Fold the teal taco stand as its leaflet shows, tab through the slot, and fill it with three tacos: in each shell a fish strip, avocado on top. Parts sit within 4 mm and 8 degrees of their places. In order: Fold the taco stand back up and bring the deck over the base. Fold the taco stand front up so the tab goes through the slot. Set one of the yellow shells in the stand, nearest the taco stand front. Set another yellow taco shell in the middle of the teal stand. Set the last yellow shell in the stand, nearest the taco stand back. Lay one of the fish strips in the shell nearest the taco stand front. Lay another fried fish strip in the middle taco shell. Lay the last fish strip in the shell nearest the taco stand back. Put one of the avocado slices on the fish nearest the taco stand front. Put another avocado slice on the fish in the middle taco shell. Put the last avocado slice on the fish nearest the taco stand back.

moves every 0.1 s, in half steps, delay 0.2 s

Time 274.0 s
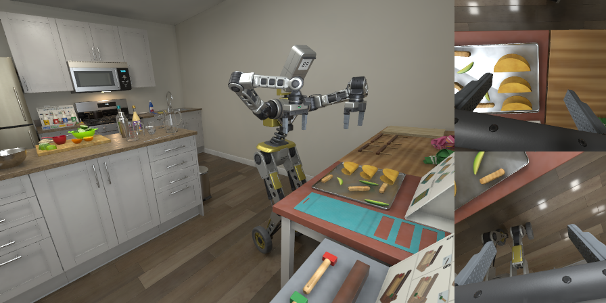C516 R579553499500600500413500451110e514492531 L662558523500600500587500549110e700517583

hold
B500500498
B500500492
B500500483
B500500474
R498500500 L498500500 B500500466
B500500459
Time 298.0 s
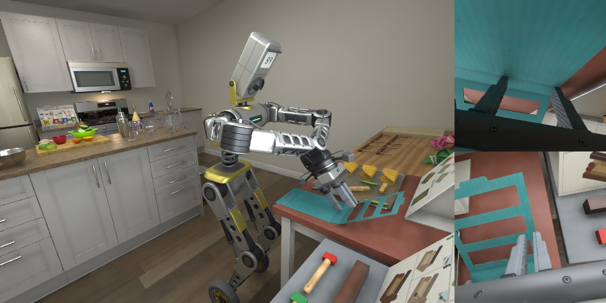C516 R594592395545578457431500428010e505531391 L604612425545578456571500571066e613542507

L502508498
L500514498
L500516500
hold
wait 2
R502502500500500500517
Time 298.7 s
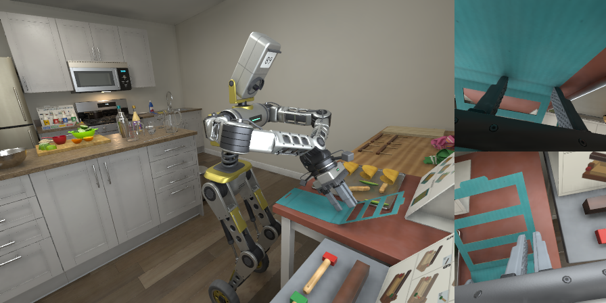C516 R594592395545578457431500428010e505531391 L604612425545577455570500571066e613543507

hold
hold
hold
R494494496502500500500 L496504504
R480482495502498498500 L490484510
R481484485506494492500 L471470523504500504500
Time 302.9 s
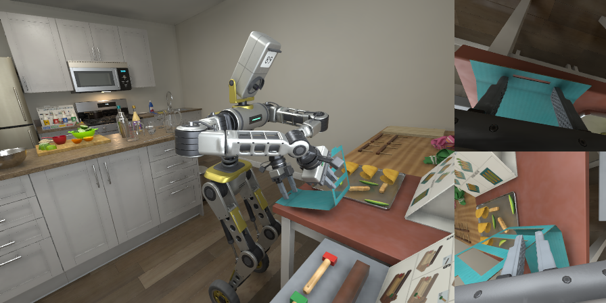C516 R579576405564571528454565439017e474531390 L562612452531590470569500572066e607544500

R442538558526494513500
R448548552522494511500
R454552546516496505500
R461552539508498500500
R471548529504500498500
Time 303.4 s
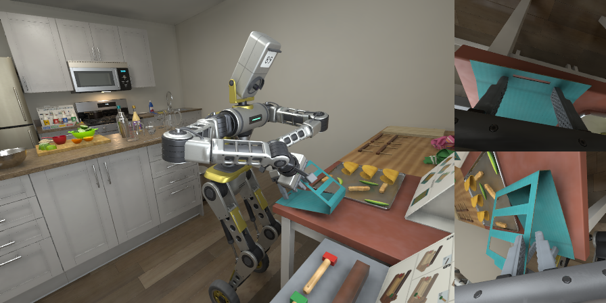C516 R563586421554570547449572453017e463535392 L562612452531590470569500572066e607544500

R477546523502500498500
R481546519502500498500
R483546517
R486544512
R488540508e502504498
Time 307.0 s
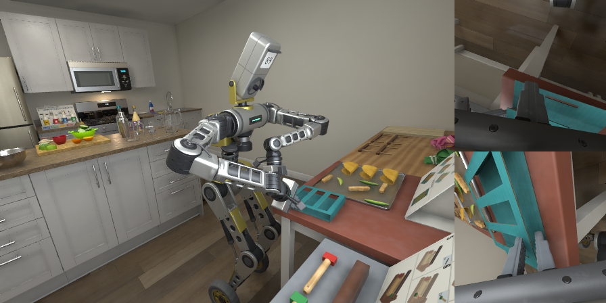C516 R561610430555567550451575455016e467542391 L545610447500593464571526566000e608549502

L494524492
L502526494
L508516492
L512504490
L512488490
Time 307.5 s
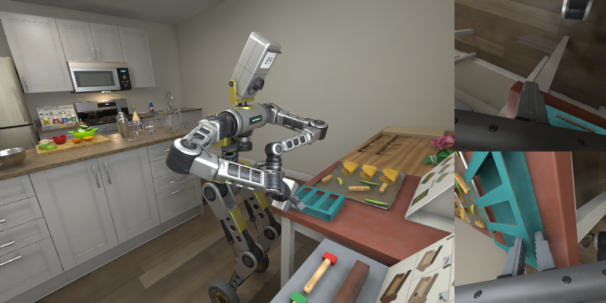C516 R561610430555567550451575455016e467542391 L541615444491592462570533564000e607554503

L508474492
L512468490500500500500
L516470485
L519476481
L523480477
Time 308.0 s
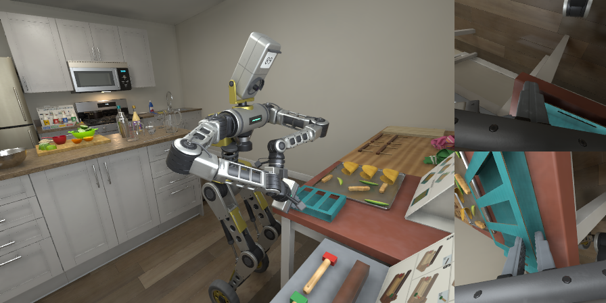C516 R562610430556567550451575455016e467542391 L544610442490592462570534563000e608552504

L523490479
L519498481
L517500483
L516500485
L510500490
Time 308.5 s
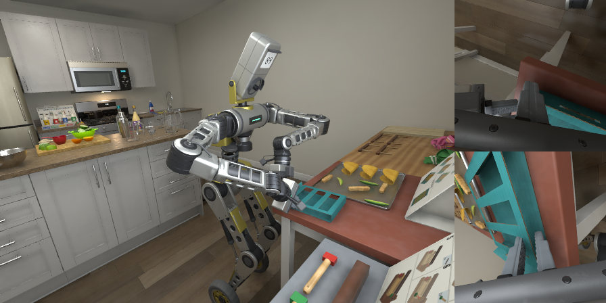C516 R562610430556567550451575455016e467542391 L548607438490592462570533564000e610549504

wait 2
L504500498
L502500500
L490500510
R496508502 L479496521e498508500
R494500502500500500500 L469480529
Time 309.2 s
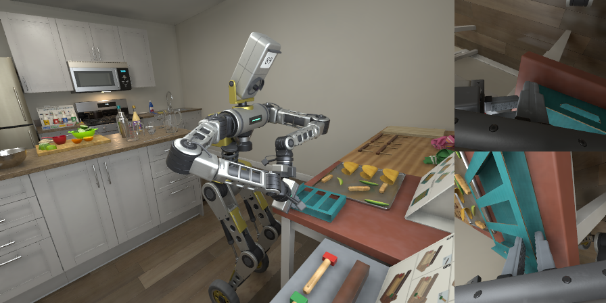C516 R562610430556566550451575455016e467542391 L550606436490592462570534564000e610549504

R492492498 L469458533
R484480491 L477440541502498500500
R477468483 L494434548506494500500
R471460483500496500500 L530452555512490500500
R469452485500492500500 L562476560516486499500
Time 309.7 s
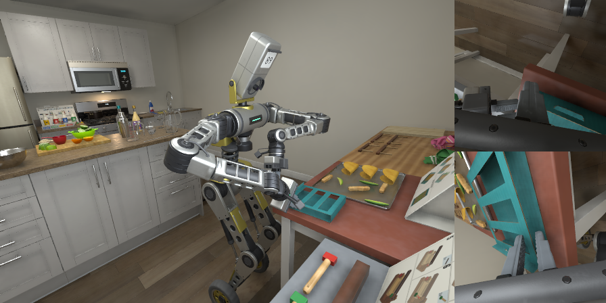C516 R560608429556566550451575455017e464541392 L543598445491592462569533564000e610546504

R464438491500486500500 L578490563520484499500
R460426495500480502500 L580494563520482499500
R464436497500482502500 L580494563520482499500
R474454499500488500500 L582494561520484497500
R488476498500492500500 L580494561520484497500
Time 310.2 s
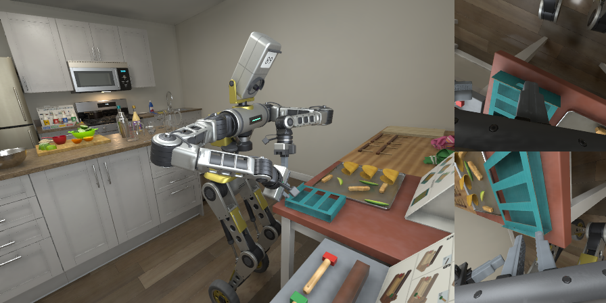C516 R551595425552567554454575451017e453538396 L557590459495596473561524575000e620539517

L578494561518482499500
L578494561518482499500
L576494559518484497500
L560494546516488497500
L541496531512490500500
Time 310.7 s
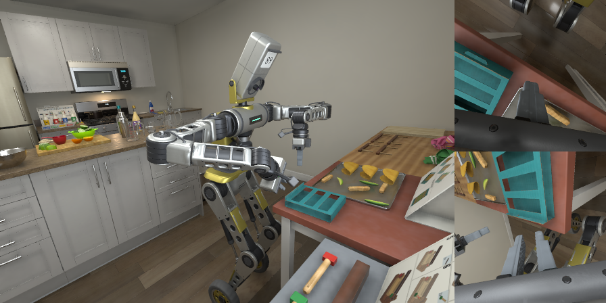C516 R547586425547567558458574448017e450537398 L581588479498600492546508588000e627537539

L523498515
L508500506
hold
hold
B500500495
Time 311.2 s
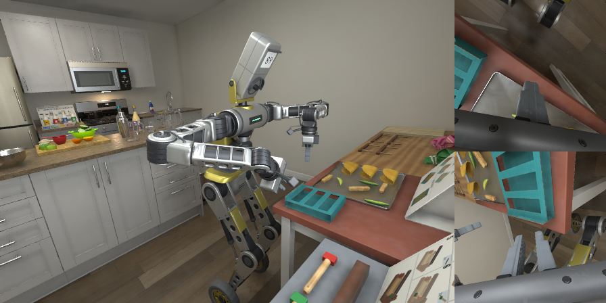C516 R547586425547567558458574448017e450537398 L590587486499600500539500592000e628536548

B500500481
R498500500 B500500464
L498500498 B500500450
B500500445
R498500500 B500500450
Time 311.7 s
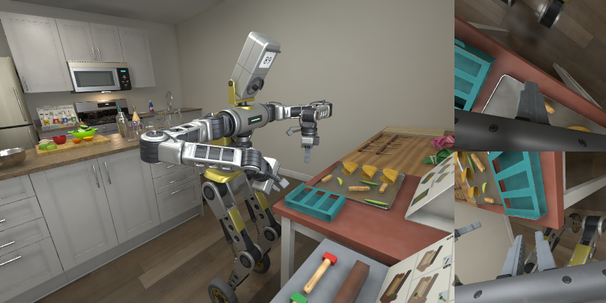C516 R540586422551567554454574451017e444537401 L588587480499600500546500589000e630536541

B500500463
B500500481
R502500500
R504500500
hold
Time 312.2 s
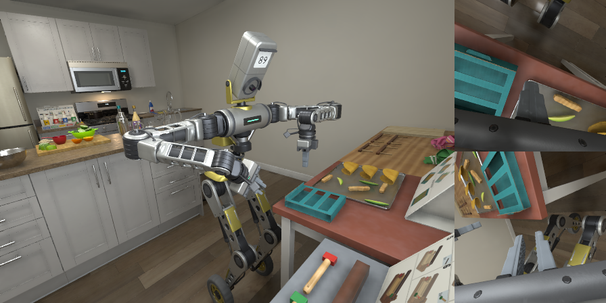C516 R526586419558567547448574458017e426537413 L582587470500600500558500581000e632536522

hold
hold
L510498508498492500500
L525498519498484500500
L543504535496472502500
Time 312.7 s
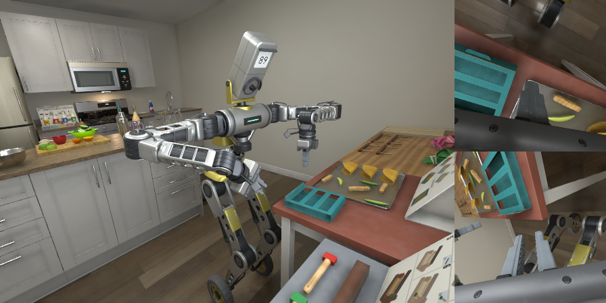C516 R527586419558567547448574458017e427537413 L583587470499600500558500582000e632536522

L560512546492460502500
L574516555490452502500
L580518561490448502500
L582518563490446502500
L582518561488448502500
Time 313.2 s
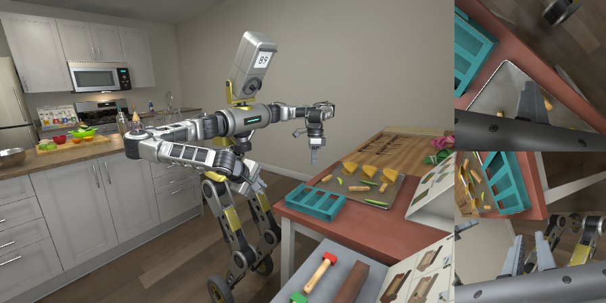C516 R527586419558567547448574458017e427537413 L596589480499600494531506595000e635537545

L586518557480450497500
L592516551472450489500
L596514547465450485500
L596514547463452483500
L592512553463454483500e423482589
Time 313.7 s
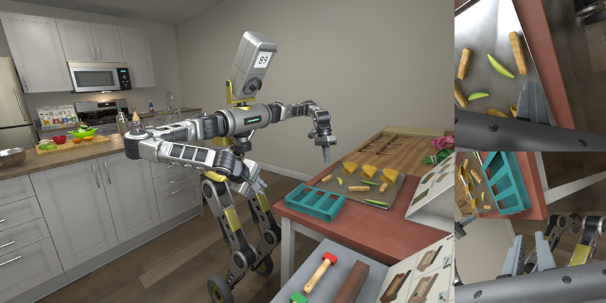C516 R527586419558567547448574458017e427537413 L622595498509596474478527594000e624537581

L582510555463454481500e423486575
L564508550465460483500e432492558
L544506543472468487500e445492542
L529504531480476491500
L517504519488484494500
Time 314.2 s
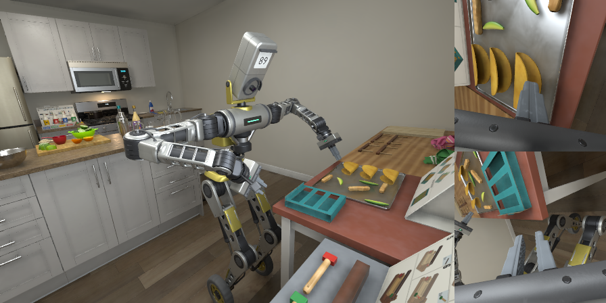C516 R527586419558567547448574458017e427537413 L643598512539580454452560564000e603533602

L508500508494492496500
hold
L500500500
hold
L500504500
L500518500
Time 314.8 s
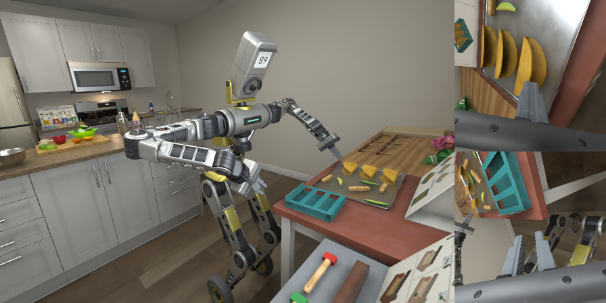C516 R527586419558567547448574458017e427537413 L646598516547574452448567553000e597533606

L502534496500498500500
L510540488
L517538481
L519528481
L517514481
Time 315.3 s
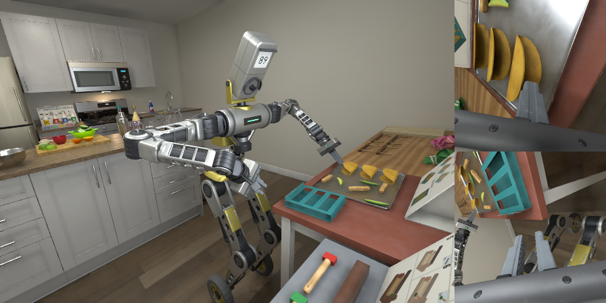C516 R527586419558567547448574458017e427537413 L647604515547574452448567553000e601535604

L515498483
L514488486
L514484488
L512486488
L506492492
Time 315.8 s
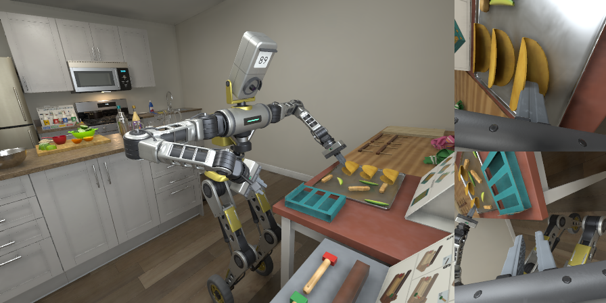C516 R527586419558567547448574458017e427537413 L652607510547574453448567553000e608536599

hold
hold
L500500500500500500513
hold
hold
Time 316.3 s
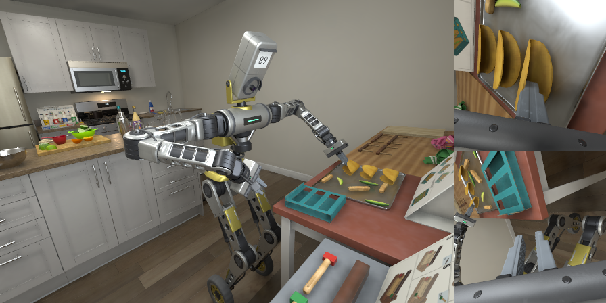C516 R527586419558567547448574458017e427537413 L653605508547574453448567553000e609536598

hold
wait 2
L500484502
L500468500
L494464494504500504500
L484466489508500510500
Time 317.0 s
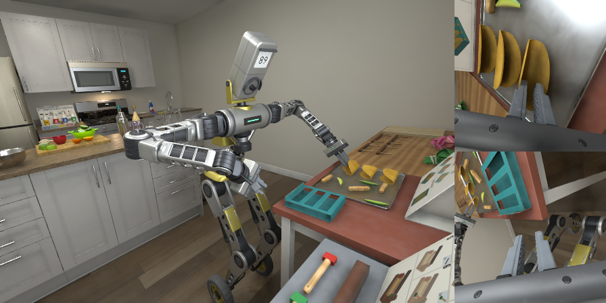C516 R527586419558567547448574458017e427537413 L653604508547574453448567553011e608536598

L467470477517500517500
L451472466525500523500
L434472454527500525500
L424472447523498523500
L418482445521498519500
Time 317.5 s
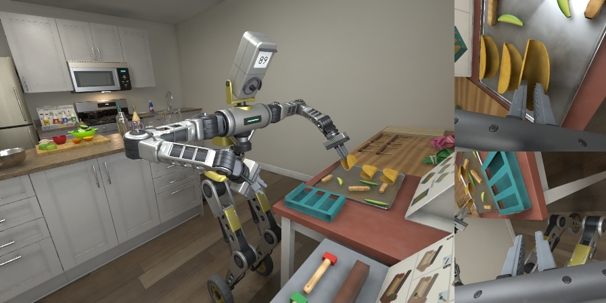C516 R527586419558567547448574458017e427537413 L647595503537585462440553560011e613536594

L416492443519500517500e559496402
L416498443517500517500e550492394
Re500500500 L416500443517498515500e540492389
L414500443515498516500e530496385
Re500502500 L414498441512500514500e520494383
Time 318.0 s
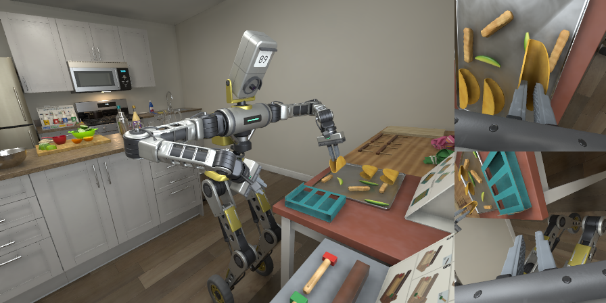C516 R527586419558567547448574458017e427536413 L624590488520596480432528568011e629535569

L414498441512500514500e510492384
L414500441512500514500
L418500437512500514500
L420502433512500512500
L424506431510500512500
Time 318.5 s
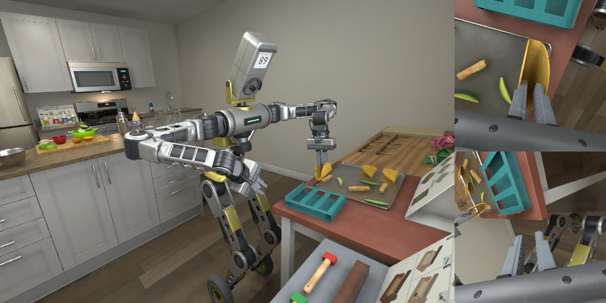C516 R527586419558567547448574458017e427537413 L603590473508599492429511569011e635534537

L425506429508498512500
L427506428508498512500
L432506432508500512500
L446504446506500508500
L463502463504500506500
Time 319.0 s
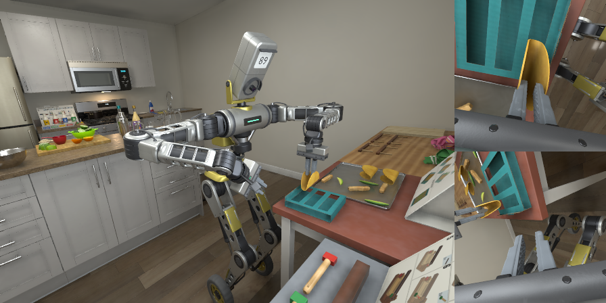C516 R527586419558567547448574458017e427537413 L580591452496600504428494569011e626536507

L479502481
hold
L500500500500500500500
hold
hold
